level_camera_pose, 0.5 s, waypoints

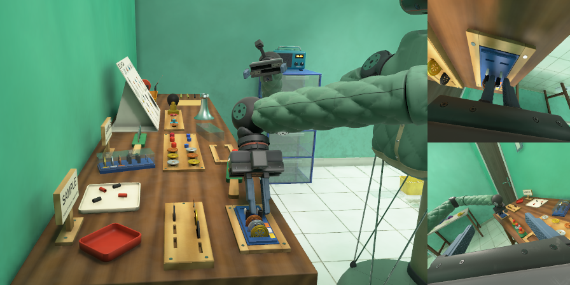R 165 123 1285, -23 7 -97, -95 19 24, 110. L 101 350 739, 6 82 -57, 99 0 12, 18. Base. Camera 383, 1 27 96, 100 -2 0
R541531571477507403405519524110 L525587435506582443599500512018 B500500500

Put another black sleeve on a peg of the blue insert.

L518578441501585447595515526018 B499500500
